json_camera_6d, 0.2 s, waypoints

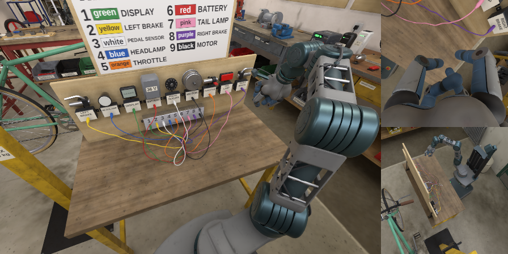R 313 -106 704, -9 41 91, 94 -28 21, 12, tips 0 -16 157, 45 0 158, 0 16 158, 23 0 98. Base. Head -27 43. Camera 671, 0 -73 -69
{"arm": {"position": [0.313, -0.106, 0.704], "rotation": [-0.338, -0.871, 0.358, 0.937, -0.277, 0.212], "gripper": 0.012, "thumb": [0.000, -0.016, 0.157], "index": [0.045, 0.000, 0.158], "middle": [0.000, 0.016, 0.158], "ring": [0.023, 0.000, 0.098]}, "base": [0.000, 0.000, 0.000], "head": [-0.479, 0.758]}

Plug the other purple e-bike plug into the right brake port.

{"arm": {"position": [0.312, -0.095, 0.691], "rotation": [-0.314, -0.859, 0.406, 0.943, -0.231, 0.241], "gripper": 0.012, "thumb": [0.000, -0.016, 0.157], "index": [0.045, 0.000, 0.158], "middle": [0.000, 0.016, 0.158], "ring": [0.023, 0.000, 0.098]}, "base": [0.000, 0.000, 0.000], "head": [-0.476, 0.757]}
